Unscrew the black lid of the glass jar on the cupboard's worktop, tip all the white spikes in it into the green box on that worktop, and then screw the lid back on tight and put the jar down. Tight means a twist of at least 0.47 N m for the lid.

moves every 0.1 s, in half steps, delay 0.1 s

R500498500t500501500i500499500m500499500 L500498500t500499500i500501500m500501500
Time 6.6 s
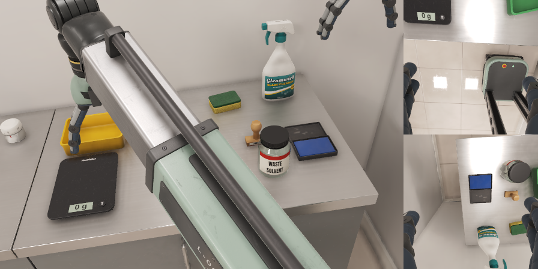C540 R575591437500600500401500489126t500425646i512574647m488574647e580540415 L449610382500600500599500511126t500575645i512426647m488426647e462558364

R498502499500506500500t500511500i500489500m500489500 L502500501501502498500t500495500i500505500m500505500
R494508498500518500500t500508503i500494502m500494502 L504502501503508497500i500505500m500505500
R486518497500538500500t500503499i500497499m500497499 L513510505507516492500t500497500i500501500m500501500
R477528493500560500500t500501499i500498499m500498499 L524516510513526488500t500492503i500506502m500506502
R469536492500582500500t500500498i500498499m500498499 L540526518518534481500t500499500i500501500m500501500
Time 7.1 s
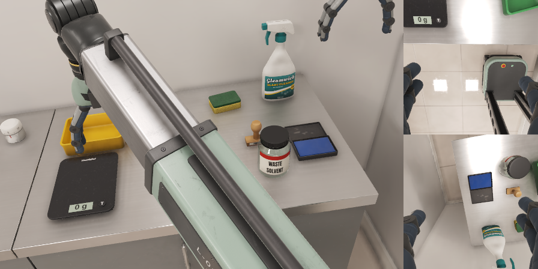C540 R573593437500600500400500503117t500432647i512567647m488567647e579541415 L450611383503600502600497505123t500570646i512430647m488430647e462559363

R463544490500598500500t500502499i500497499m500497499 L555534524524542477500t500494502i500506502m500506502
R459548490500608500500t500506501i500495501m500495501 L571542533530548473500t500488502i500510502m500510502
R457550489500612500500t500518503i500486502m500486502 L586548539535550471500t500502499i500498499m500498499
R457550489500612500500t500505501i500496501m500496501 L596554545540548471500t500499500i500501500m500501500
R457552489502612501500t500509501i500492501m500492501 L605558549542546470500t500509497i500494498m500494498
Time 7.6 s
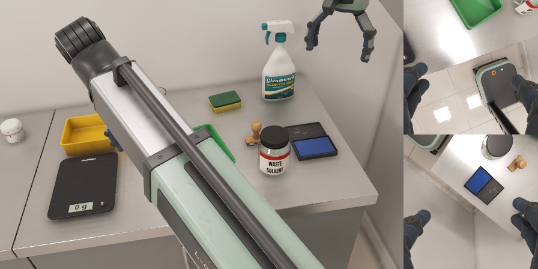C540 R565603435500600500429500570096t500443647i512557648m488557648e572550413 L464620390524595518594482470109t500563648i512437648m488437648e463568360

R457552489502612501500t500491498i500507499m500507499 L609562550544542470500t500505498
R457550489502614501500 L610562548544536470500
R457552489499614502500 L606562547546530471500
R457550489499614502500 L604562546546526471500
R457552489499614502500 L602562545547520474500
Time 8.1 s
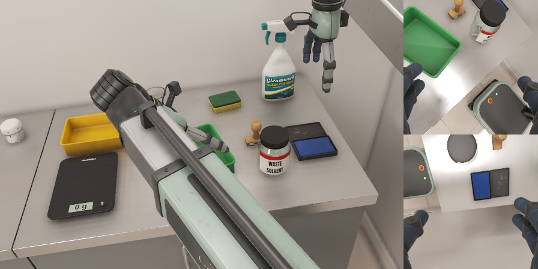C540 R554616432500600500514500599109t500436646i512562647m488562647e563562410 L490635402554575538574479436119t500569645i512433647m488433647e471591359

R457550489500614500500i500501499m500501499 L599562544547514474500
R457552489500614500500 L591558541546508476500
R457552489500614500500 L584556538544504477500
R457552489500612500500 L575550532540500480500
R457550489500612500500 L569546528537496483500
